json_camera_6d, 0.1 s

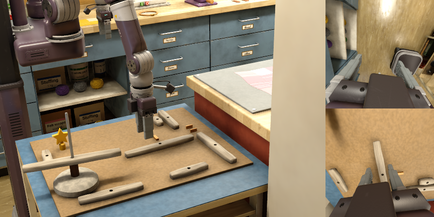R -55 71 1487, 5 92 39, -44 -33 84, 44. L -292 -377 2433, 5 92 40, 40 35 -85, 94. Base. Camera 737, -5 -92 -40
{"right": {"position": [-0.055, 0.071, 1.487], "rotation": [-0.898, 0.210, -0.386, -0.437, -0.333, 0.836], "gripper": 0.044}, "left": {"position": [-0.292, -0.377, 2.433], "rotation": [0.917, -0.200, 0.346, 0.396, 0.346, -0.850], "gripper": 0.094}, "base": [0.000, 0.000, 0.000]}

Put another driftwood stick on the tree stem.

{"right": {"position": [-0.049, 0.072, 1.491], "rotation": [-0.896, 0.222, -0.386, -0.441, -0.329, 0.835], "gripper": 0.044}, "left": {"position": [-0.292, -0.377, 2.433], "rotation": [0.917, -0.201, 0.345, 0.396, 0.346, -0.850], "gripper": 0.094}, "base": [0.000, 0.000, 0.000]}
